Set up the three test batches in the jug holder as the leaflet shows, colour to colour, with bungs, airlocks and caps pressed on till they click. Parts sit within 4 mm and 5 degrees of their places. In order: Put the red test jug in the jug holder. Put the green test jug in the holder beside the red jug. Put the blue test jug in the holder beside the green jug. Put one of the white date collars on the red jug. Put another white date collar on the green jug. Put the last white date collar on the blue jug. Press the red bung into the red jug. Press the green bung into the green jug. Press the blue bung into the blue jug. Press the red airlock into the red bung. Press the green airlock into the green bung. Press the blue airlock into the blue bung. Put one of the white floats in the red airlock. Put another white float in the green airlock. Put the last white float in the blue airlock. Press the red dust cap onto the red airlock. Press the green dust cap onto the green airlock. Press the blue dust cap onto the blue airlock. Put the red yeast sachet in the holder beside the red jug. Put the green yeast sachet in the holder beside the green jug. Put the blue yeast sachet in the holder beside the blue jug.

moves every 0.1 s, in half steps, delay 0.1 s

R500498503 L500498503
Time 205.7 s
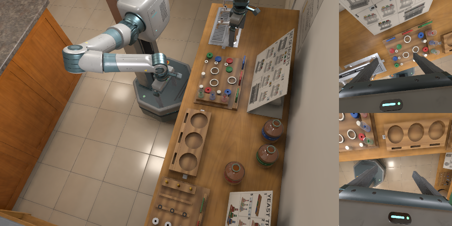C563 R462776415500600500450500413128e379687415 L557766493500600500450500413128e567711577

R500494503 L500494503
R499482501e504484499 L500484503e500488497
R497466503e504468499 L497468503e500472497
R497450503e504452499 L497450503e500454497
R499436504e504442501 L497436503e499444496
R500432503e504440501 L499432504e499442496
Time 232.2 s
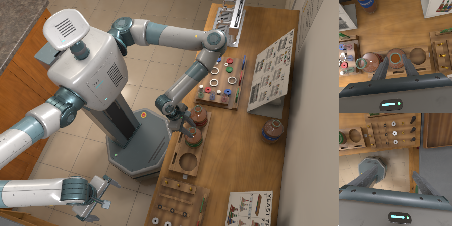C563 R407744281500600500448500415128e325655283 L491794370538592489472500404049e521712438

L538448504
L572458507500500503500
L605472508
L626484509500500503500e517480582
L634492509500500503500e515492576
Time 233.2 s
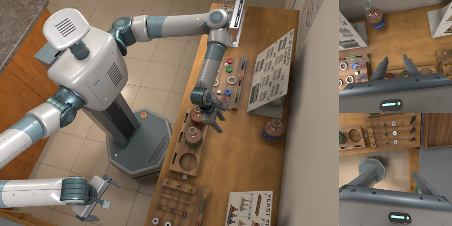C563 R407744281500600500448500415128e324655283 L530785372534594490471500404054e526704459

L640498512500500503500
L640496509500500503500
L640494509500500503500
L640494509500500503500
L639494510500500503500
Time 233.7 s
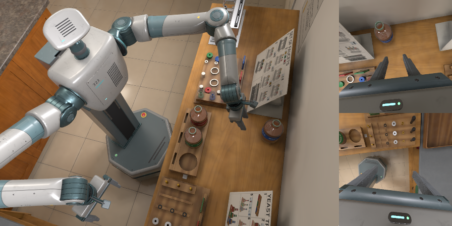C563 R407744281500600500448500415128e324655283 L558785374531595491471500404054e526706463

L639496510
L637498509
L625502508500500500500
L608508508
L583514507500500500500
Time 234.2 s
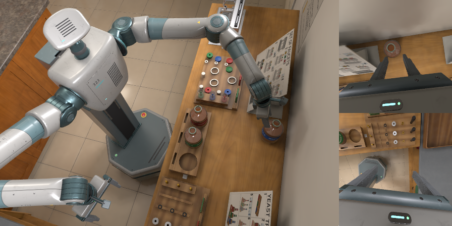C563 R407744281500600500448500415128e324655283 L585785375529595491471500404054e526709457

L555518504
L531514503
L514510503
hold
hold
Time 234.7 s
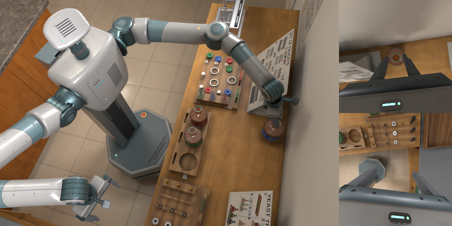C563 R407744281500600500448500415128e324655283 L594788376528596491471500404054e525713450

hold
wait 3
L497498500
hold
hold
hold
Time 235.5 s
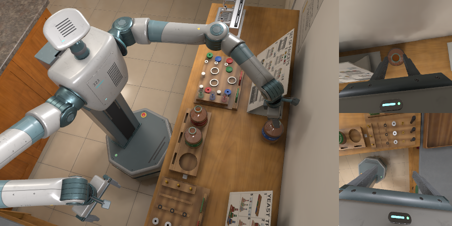C563 R407744281500600500448500415128e324655283 L594789375529595491471500404054e524713450

hold
L499508504
L499520504
L499536504
L499544501
L499546501
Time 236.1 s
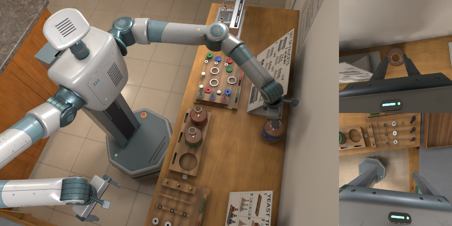C563 R407744281500600500448500415128e324655283 L594791375529595491471500404054e524715450

L497542503
L499530504
L500518503
hold
L497504503
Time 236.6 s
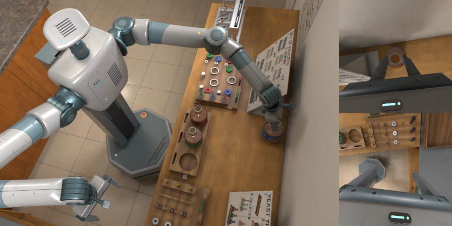C563 R407744281500600500448500415128e324655283 L594799375529595491471500404054e524719448

L497500503
L497500503500500500460
L500498503500498500460
L500498503500500500460
L499498501500500500490
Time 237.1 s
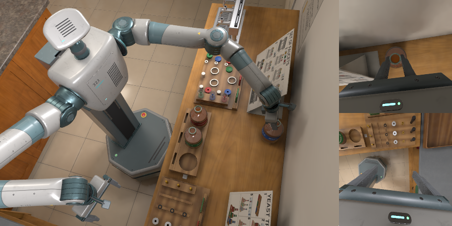C563 R407744281500600500448500415128e324655283 L594800375529595491471500404038e524719448

L499496501500500500490
L499482501500500500490
L496468501
L479454499
L458444492
L426444483
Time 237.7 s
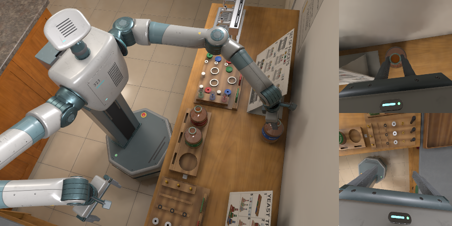C563 R408744281500600500448500415128e324655283 L594798375528596492472500404038e524718449

L402454477
L382466465
L374476460e500474503
L365480454e499478487
L361482450e496476476
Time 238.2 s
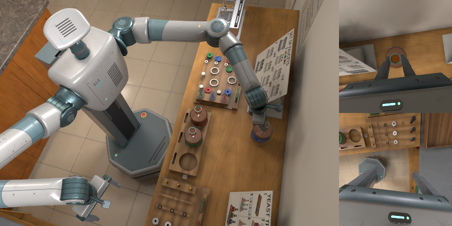C563 R407744281500600500448500415128e324655283 L576791370529595492472500404038e525711454

L361482447
L361484444
L365486443
L367484441
L365482443
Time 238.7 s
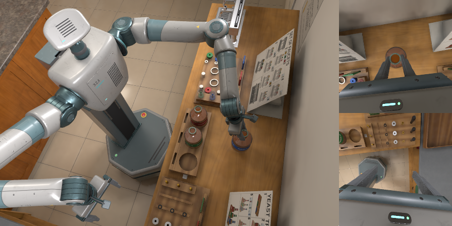C563 R407744281500600500448500415128e324655283 L549789359529595492472500404038e524708448

L362480446
L361478450
L361478456
L360478463
L358478470
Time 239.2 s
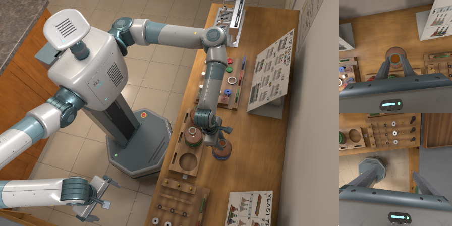C563 R407744281500600500448500415128e324655283 L523787347529595492472500404038e520705435

L357478474
L357480480
L367484487
L383492491
L405502496
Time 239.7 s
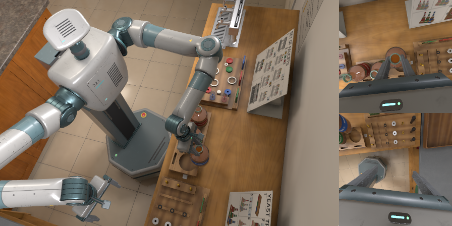C563 R407744281500600500448500415128e324655283 L495784341529595492472500404038e514704421

L428510499
L456516502
L477520503
L490516504
L494512503
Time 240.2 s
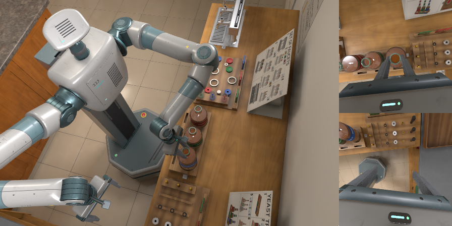C563 R407744281500600500448500415128e325655283 L482787340528595491472500404038e511706414

L497502503
hold
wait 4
L499492504
hold
hold
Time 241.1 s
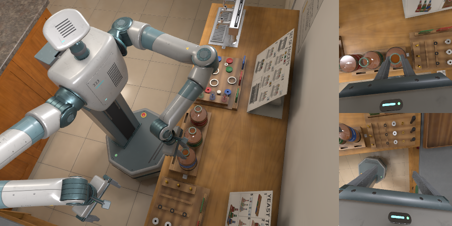C563 R407744281500600500448500415128e324655283 L481790340528596492472500404038e510707414

L499496504
L499502504
L499508504
L499508504
L499504504
hold
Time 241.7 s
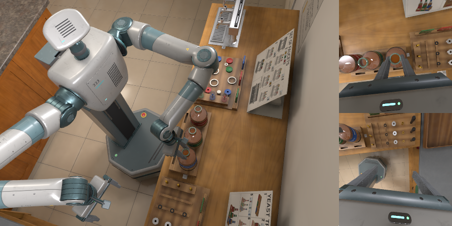C563 R407744281500600500448500415128e325655283 L482792340528596492472500404038e510708414

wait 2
L497492503
hold
L497494503
L497502503
L497510503
L499516504
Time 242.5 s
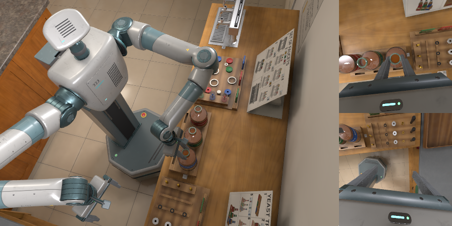C563 R407744281500600500448500415128e325655283 L481793340528596491472500404038e510709414

L500514503
L500510503
hold
L497498503
hold
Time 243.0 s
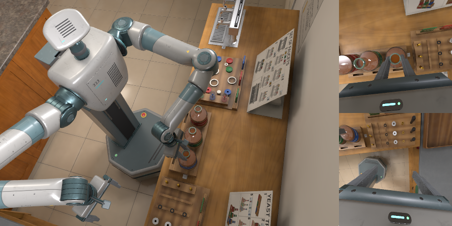C563 R407744281500600500448500415128e325655283 L482797340528596492472500404038e510712414

hold
hold
L500498503500500500511
hold
hold
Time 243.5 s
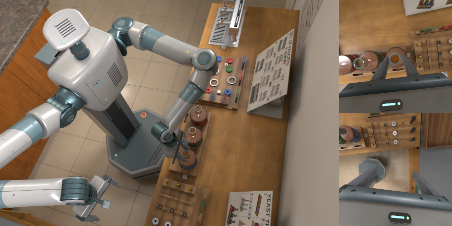C563 R407744281500600500448500415128e325655283 L481796340529595491472500404049e510712413

hold
L500494503
L499484504
L499466504
L499452504
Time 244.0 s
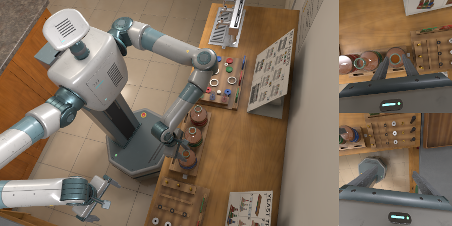C563 R407744281500600500448500415128e325655283 L482795340528596492472500404049e510711413

L506442514500500500521
L519440535500500503500
L537448565e536458569
L556462594501500504500
L566478616503500506500
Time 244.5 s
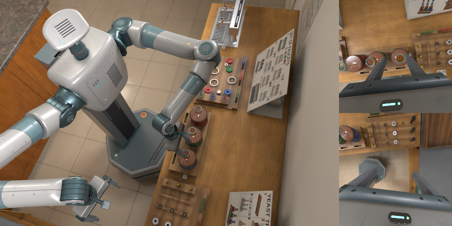C563 R407744281500600500448500415128e325655283 L485785346528596491471500404070e513705419

L570490625501500507500
L572500630503500508500
L572508630503498508500
L570514631504498507500
L570518631504500507500
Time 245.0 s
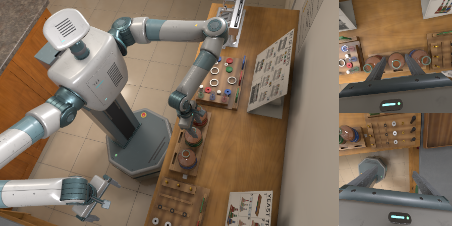C563 R407744281500600500448500415128e324655283 L499784370523597493472499404070e523703445

L570522631503500508500
L570526631503500508500e507514653
L569528630503500508500
L569530630503500508500
L567534628504500510500
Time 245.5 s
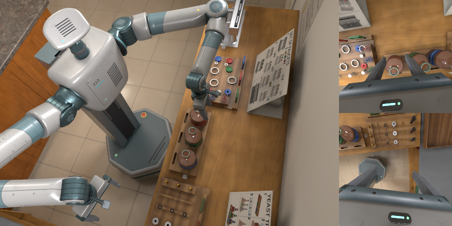C563 R407743281500600500448500415128e324655283 L513789396517598494471499404070e526706476

L567536628504500510500
L569540627503500508500
L569542627503498508500e465516618
L567544625503498508500
L567544625503500508500
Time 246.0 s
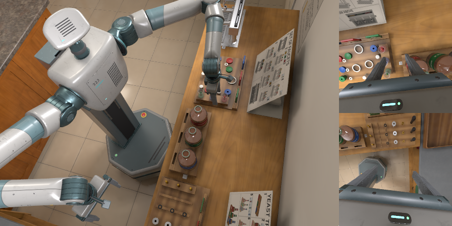C563 R407744281500600500448500415128e324655283 L527797420511599496472499404070e521710503

L566546624503500508500
L567550623504500507500
L566554621504500507500
L567558620503500506500
L566562616503500506500e472514548
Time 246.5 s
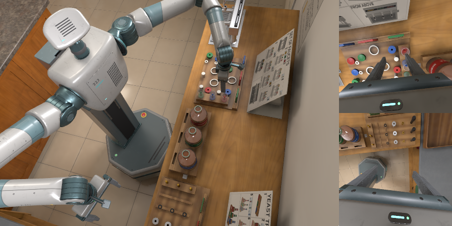C563 R407743281500600500448500415128e325655283 L540807444505600498471500404070e513714522

L563566613501500504500
L554570599501500504500
L544570580
L531562556501500501500
L520550534501500501500
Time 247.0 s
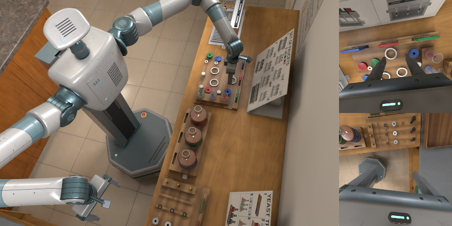C563 R407743281500600500448500415128e325655283 L551821464501600499471499404070e509717529

L510532518
L501518507
hold
hold
hold
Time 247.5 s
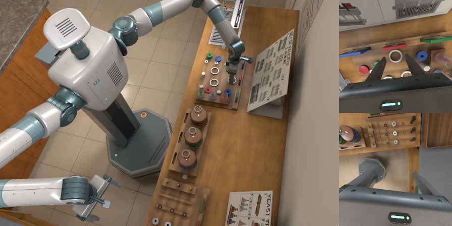C563 R407743281500600500448500415128e325655283 L553827467500600500471500404070e509720529

hold
hold
L499498499
L497498497
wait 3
L500510500
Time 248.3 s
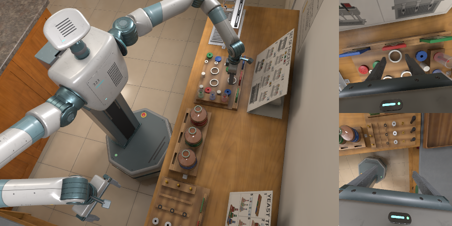C563 R407743281500600500448500415128e325655283 L553827467500600500471500404070e509720529

L501520501
L501530501
L501534501
L500528500
L499518501
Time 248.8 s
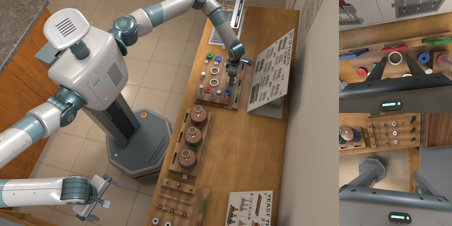C563 R407743281500600500448500415128e325655283 L554832467500600500471500404070e510722527

L497510500
hold
hold
L500498500500500500460
L500498500500500500460
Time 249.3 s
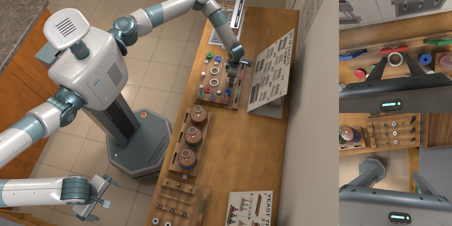C563 R407743281500600500448500415128e325655283 L553834467500600500471500404069e510723526

L499498501500500500460
L499498501500500500490
L499496501500500500490
L499484501500500500490
L496468499
L489452489
L476440479e497472509
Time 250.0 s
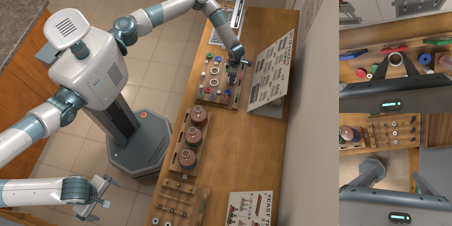C563 R407743281500600500448500415128e325655283 L554832467500600500471500404052e510722527

L459430459
L442422442
L429418427
L420418418
L417418413
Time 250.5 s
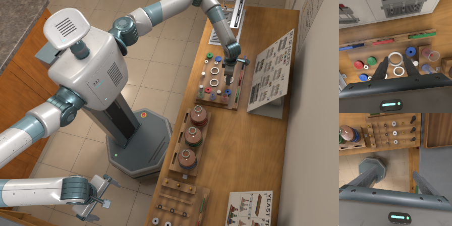C563 R407743281500600500448500415128e325655283 L546819458500600500471500404052e509717528

L417420410
L417422407e531472449
L420422404e534470438
L420424404e536466423
L420426401
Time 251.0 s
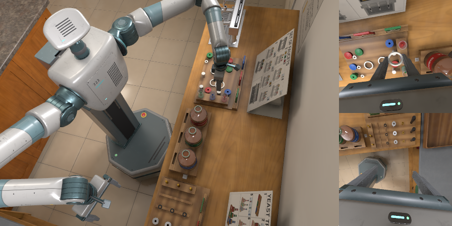C563 R407743281500600500448500415128e325655283 L530803440500600500471500404052e514712521

L419430400500500500500
L419434397
L417440396
L417446396e532468385
L417458402e526470382
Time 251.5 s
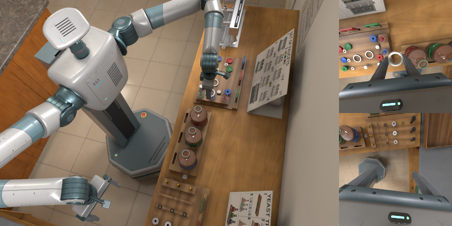C563 R407744281500600500448500415128e325655283 L515790420501600500472500404052e521706503

L424468409e521476388
L436488425e514490401
L450504445
L469518469
L483522486
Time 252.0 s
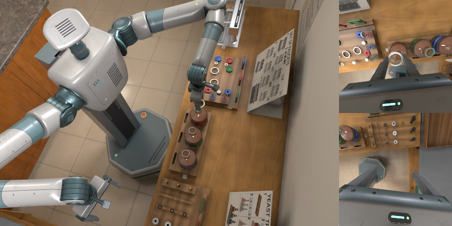C563 R407744281500600500448500415128e325655283 L501785402501600500472500404052e525702482

L493522496
L497516500
hold
L500504503
hold
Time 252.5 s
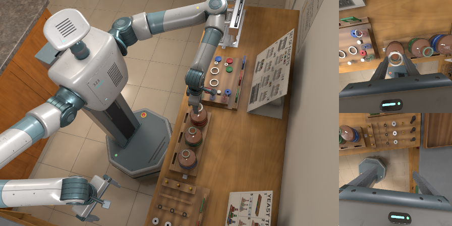C563 R407744281500600500448500415128e324655283 L499789400500600500472500404052e526705479

L500500503
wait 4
L499498504
hold
hold
L500504503
L500512503
L500524503
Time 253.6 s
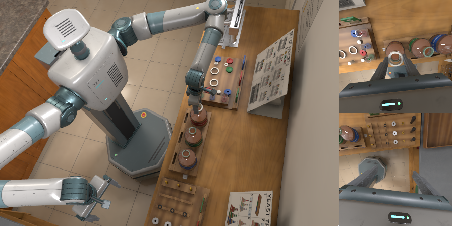C563 R407744281500600500448500415128e324655283 L499789400500600500472500404052e526705479

L500534503
L500540503
L500542503
L500534503
L499524501
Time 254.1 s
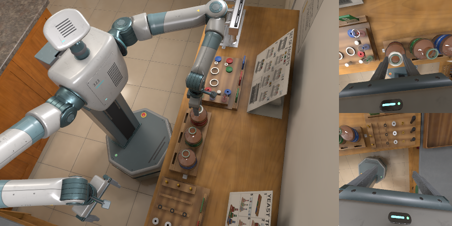C563 R407744281500600500448500415128e324655283 L499795401500600500471500404052e526709479

hold
L499506501
hold
hold
hold
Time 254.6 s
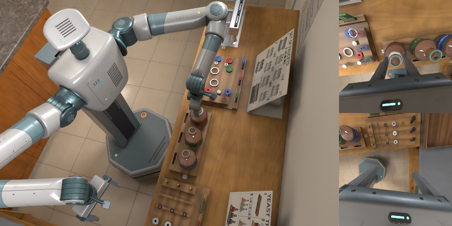C563 R407744281500600500448500415128e324655283 L499799400500600500472500404052e526711479

L500498503500500500513
hold
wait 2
L499496501
L499486501
L499472501
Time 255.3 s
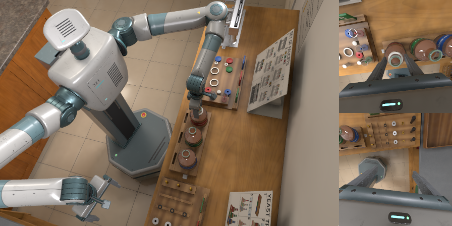C563 R407744281500600500448500415128e324655283 L499799400500600500472500404065e526711479

L497452503e499470501
L501438507500500500505e499458513
L510434530500498500500
L522444561500496500500
L535466593500494500500
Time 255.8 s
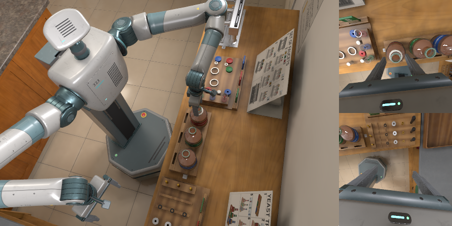C563 R407744281500600500448500415128e324655283 L500790401500600500472500404070e526705481

L545490617500492500500
L547514628500492500500e466512640
L549532633501490501500
L547548628501490501500
L546560624500488500500
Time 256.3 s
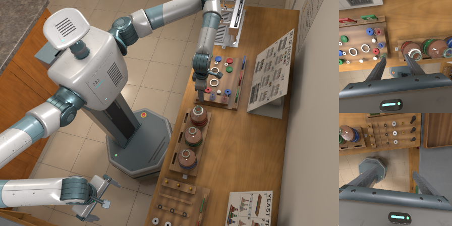C563 R407743281500600500448500415128e324655283 L508788422500600499477499403070e520705505

L545570620501488499500
L545578617501488499500
L545584611501490499500
L545588609501490499500
L542592603500490500500e457526561
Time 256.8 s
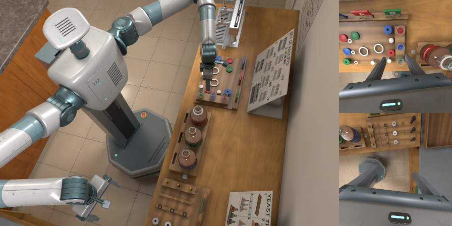C563 R407743281500600500448500415128e325655283 L517802446500600500484500401070e510713528

L539594595500490500500e465520547
L533590578
L524582558500494497500
L516564535500496497500
L506546520
